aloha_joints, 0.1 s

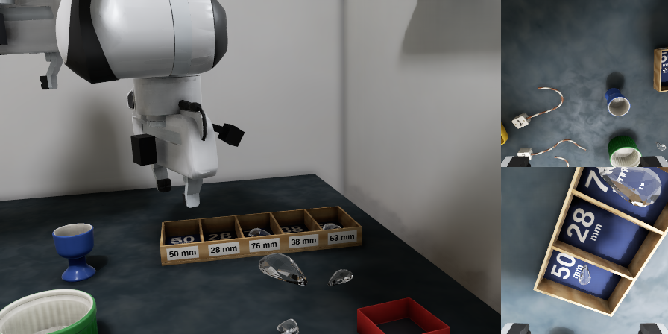R joints 33 31 -8 103 5 46 79, 650 -79 91, 0 0 -100, -84 -55 0, 80. L joints 19 14 5 104 -1 63 24, 633 120 250, 0 0 -100, 0 -100 0, 80. Camera 3 -205 267, 97 3 -22, 2 -100 -4
[0.324, 0.239, 0.079, 1.812, -0.021, 1.091, 0.412, 1.00, 0.569, 0.535, -0.137, 1.803, 0.093, 0.811, 1.377, 1.00]

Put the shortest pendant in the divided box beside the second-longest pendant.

[0.325, 0.239, 0.079, 1.812, -0.021, 1.091, 0.412, 1.00, 0.569, 0.534, -0.138, 1.804, 0.094, 0.810, 1.380, 1.00]
